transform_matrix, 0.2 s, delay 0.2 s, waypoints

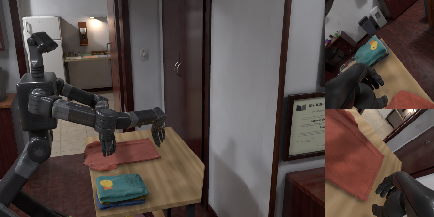R 590 -142 100, 17 0 -99, 1 100 0, 24, tips 15 27 125, 21 66 125, 4 66 126, -13 67 122, -28 69 109. L 298 -188 106, 0 0 -100, -2 100 0, 24, tips 15 -27 124, 21 -66 125, 4 -66 126, -13 -67 122, -28 -69 109. Base. Camera 206 -1824 834, 23 93 -30, 97 -25 -3
right matrix: -0.985 0.010 0.171 0.590 0.010 1.000 -0.001 -0.142 -0.171 0.001 -0.985 0.100; gripper: 0.024; thumb: 0.015 0.027 0.125; index: 0.021 0.066 0.125; middle: 0.004 0.066 0.126; ring: -0.013 0.067 0.122; little: -0.028 0.069 0.109
left matrix: -1.000 -0.025 0.000 0.298 -0.025 1.000 0.002 -0.188 0.000 0.002 -1.000 0.106; gripper: 0.024; thumb: 0.015 -0.027 0.124; index: 0.021 -0.066 0.125; middle: 0.004 -0.066 0.126; ring: -0.013 -0.067 0.122; little: -0.028 -0.069 0.109
base: 0.000 0.000 0.000

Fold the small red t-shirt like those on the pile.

right matrix: -0.986 0.011 0.169 0.588 0.011 1.000 -0.002 -0.136 -0.169 0.000 -0.986 0.084; index: 0.021 0.067 0.126; little: -0.028 0.068 0.109
left matrix: -1.000 -0.029 -0.005 0.294 -0.029 1.000 -0.002 -0.187 0.005 -0.002 -1.000 0.087; thumb: 0.015 -0.026 0.124
